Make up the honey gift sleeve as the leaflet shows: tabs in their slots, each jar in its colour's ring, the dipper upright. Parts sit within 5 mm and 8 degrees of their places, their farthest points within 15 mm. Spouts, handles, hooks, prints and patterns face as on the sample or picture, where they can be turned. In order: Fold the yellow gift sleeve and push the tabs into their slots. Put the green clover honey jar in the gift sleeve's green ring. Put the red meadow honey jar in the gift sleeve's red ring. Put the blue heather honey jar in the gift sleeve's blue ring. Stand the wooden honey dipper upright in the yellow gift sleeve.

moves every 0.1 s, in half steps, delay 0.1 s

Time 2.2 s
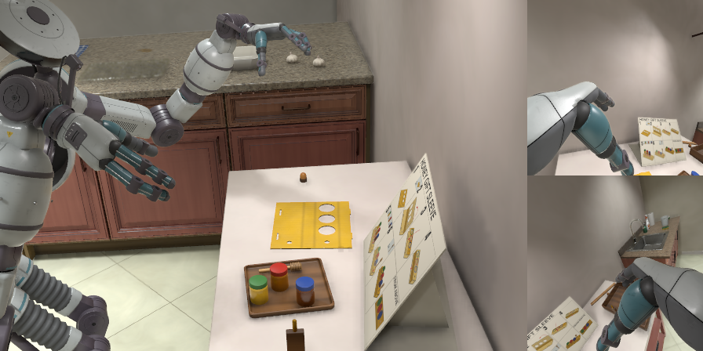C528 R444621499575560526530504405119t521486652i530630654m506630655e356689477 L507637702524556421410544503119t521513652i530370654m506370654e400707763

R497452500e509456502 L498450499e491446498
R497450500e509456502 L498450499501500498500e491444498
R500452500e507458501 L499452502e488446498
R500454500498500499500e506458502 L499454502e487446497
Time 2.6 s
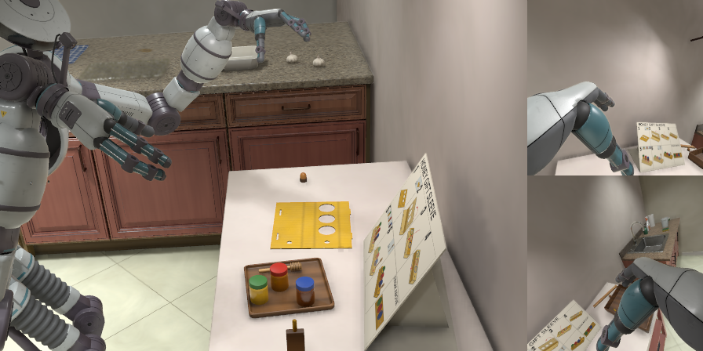C528 R444611499575560526530504405119t521486652i530630654m506630655e358681477 L506627702525557421410544504119t521513652i530370654m506370654e398696763

R500454500e506458502 L500450500e488444496
R497452500e508458503 L498450499e487442494
R500452500e509456502 L498450499e485440493
R500454500e506456502 L500454500e482442494
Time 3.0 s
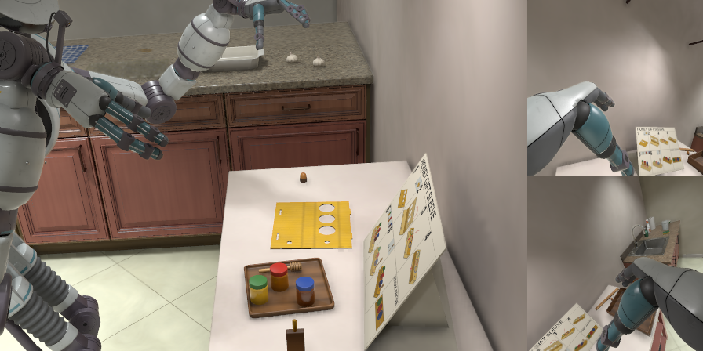C528 R444602499576560526530503405119t521486652i530630654m506630655e359672477 L506617702525556421410544504119t521513652i530370654m506370654e396684762

R500458500e506458502 L500458500e482444491
R500462500e506462505 L500464500e480446489
R502466501e503466505 L503472500e477450487
R504476501499500502500e502472507 L504482501499500502500e476456486
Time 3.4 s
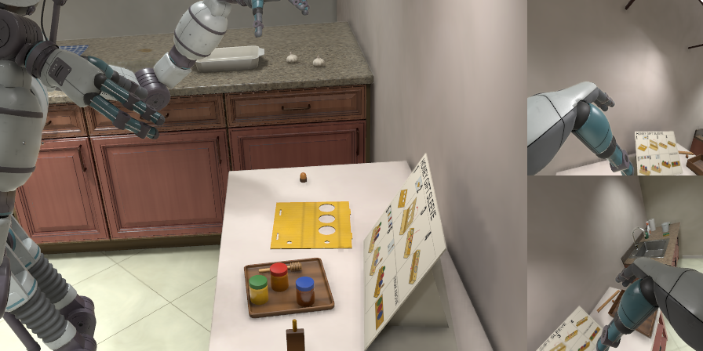C528 R444594499576560526530503405119t521486652i530630654m506630655e360664478 L506609702525556421410544504119t521513652i530370654m506370654e392673760

R506486502500500503500e508484506 L504496501e482472488
R506498502500500503500e514496508 L504508501e491490493
R506504502e513502506 L506514499500500503500
hold
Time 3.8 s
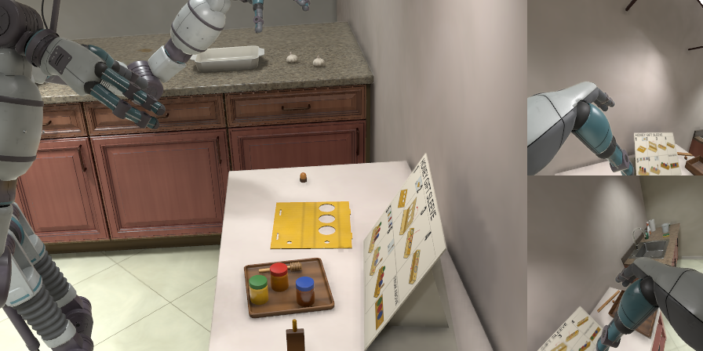C528 R445592499574561526530504405119t521486652i530630654m506630655e362663480 L507610702524556421410543504119t521513652i530370654m506370654e389671758

hold
hold
hold
hold
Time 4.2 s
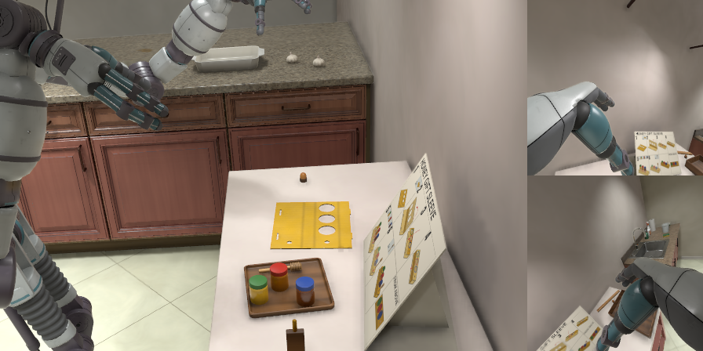C528 R445592499575561526530504405119t521486652i530630654m506630655e362663480 L507609702523556421410543504119t521513652i530370654m506370654e390670758

R500498500 Li498500500m500512500
Li495500500m500542491
Li493500499m501567464
Li494500499m502559446
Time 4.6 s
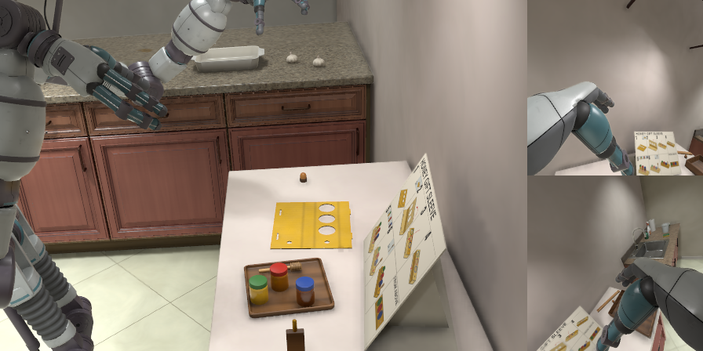C528 R445592499575561526530504405119t521486652i530630654m506630655e362663480 L507610702524556421410543504108t521514652i526371653m506400650e390670758

Lm501531455
L499496502m500507476
Lm501502489
Lm501501494
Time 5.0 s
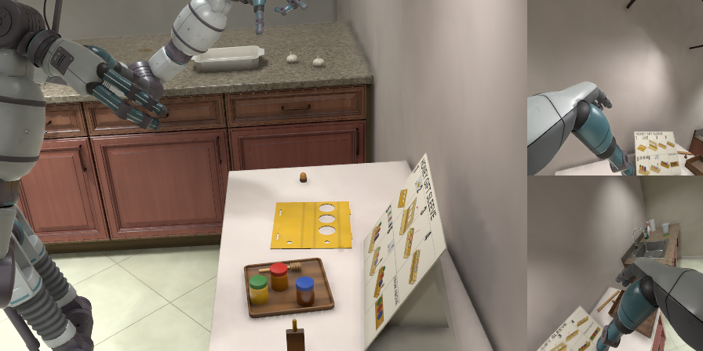C528 R445592499575561526530504405119t521486652i530630654m506630655e362663480 L507609702524556421410543504086t521514652i522371653m507445598e390670758

hold
R502516501499498502500t500502501i500498501m500497500 L503512490502502497500t500497501i500510502
R507558508498494503500t500506501i500494501m500494500 L509544469513510490500t500494501i500513502
R513600513496490505500t500509501i500491501m500491500 L517578447522518485500t500491501i500515501
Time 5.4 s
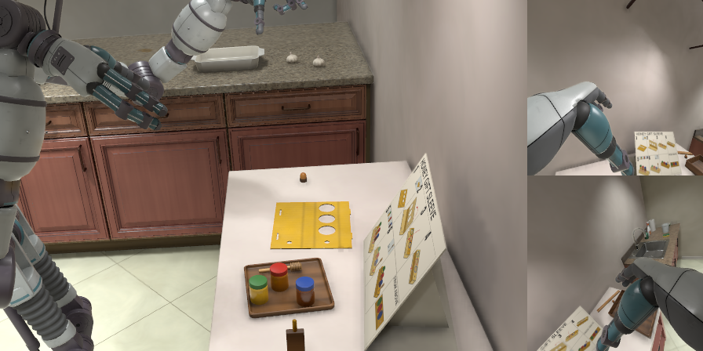C528 R445594500574562526531503405119t521488652i530628654m506629654e361667481 L508611701524557421410544505081t522512652i522376654m509446593e390671757

R520618516495488506500t500510501i500490500m500490500 L521592435525522481500t500490500i500512500
R524616519492486507500t500510500i500490500m500489500e450588544 L522590433526522480500t500490500i500511500
R524614524491484508500t500511500i500490500m500489500e445576541 L521590438526522480500t500490500i500510497
R525612530493482509500t500511500i500490500m500489500e446568539 L517590440526522480500t499489500i500510491
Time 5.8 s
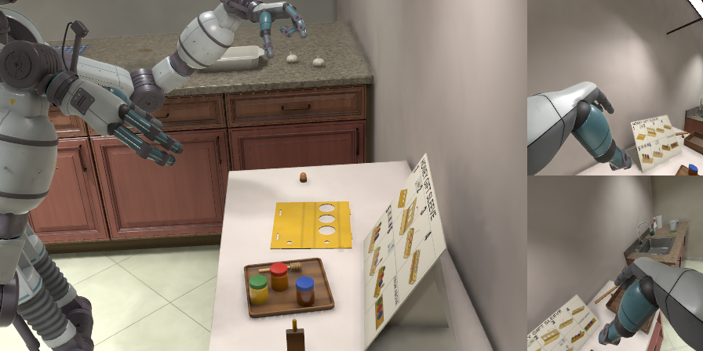C528 R449617503569566530539501408094t522501653i530615655m506616654e352685490 L512630689521568429419552526060t522500653i522393654m509446593e392676750

R528610535493482509500t500511500i500490500m500489500e452558538 L517596440525522481500t500490500i502510486
R536606539491482508500t500511500i500489500m500489500e454546532 L520592437525522481500t500490495i502509484
R540604542490480510500t500510500i500489500m500489500 L521590435526522480500t502489487i502509490
R545602546491478511500t500509500i500489500m500489500 L520594437526522480500t502490483i501509495
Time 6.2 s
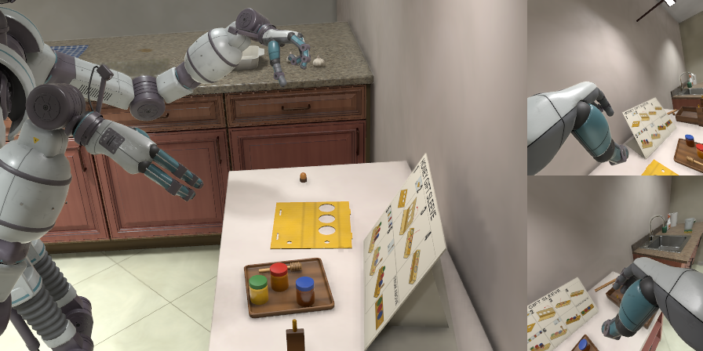C528 R455639510560573533550498413067t522514653i530601655m506602655e343694496 L515648677520577439432556548039t522486651i524407637m509446593e394680742

R549594551491478511500t500509500i500489500m500489500 L518592438526520480500t502491485i502510499
R552588557490478510500t500509500i500495500m500495500 L518592438525520481500t501491492i501505500
R556586562488478511500t500508500i500495500m500495500 L518594438525522481500t500490497i500504500
R560580566488478511500t500503500i500497500m500496500e517482485 L520594437525522481500t500491499
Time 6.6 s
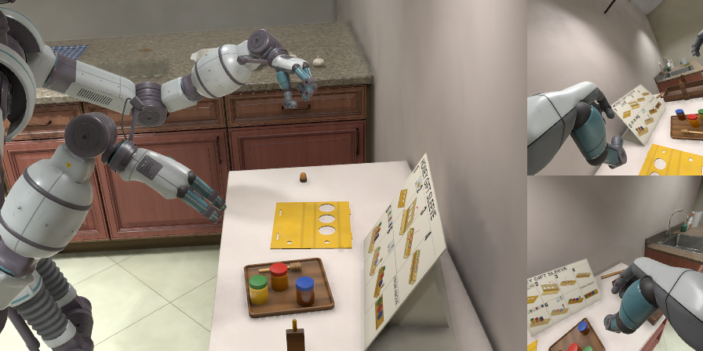C528 R464658521548580536563497422045t522525653i530590655m506591655e341696498 L519668665523584450448554566022t524474634i526417635m509446593e397682734

R567574571488476511500i500498500m500499500 L520594437526522480500i500501500
R568568575488476511500t501509498i500492498m500496499 L518594435526520480500t500498500
R572560577489476514500t500502500i500499500m500499500 L517594437526520480500t500499500
R573552581489474514500i500501500 L517594437528520481500t500501499i500503499m500500499
